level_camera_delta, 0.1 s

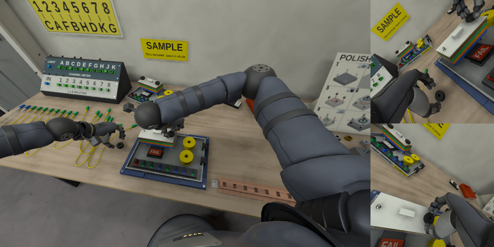R -61 435 344, 0 100 0, 45 0 89, 31, tips 15 24 125, 24 70 126, 6 71 125, -10 40 66, -22 39 60. L -312 495 337, 0 100 0, -42 0 -91, 39, tips 15 -20 125, 23 -74 125, 7 -74 126, -10 -40 64, -21 -39 57. Base. Head -15 48. Camera 1333, 0 74 67, 100 0 0

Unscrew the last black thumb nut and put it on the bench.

R500507500500500500491t500505500i500494500m500495500r500500500l501500499 L497459494500496500499t500500500i500501500m500500500r500500502l501500502 B500500500
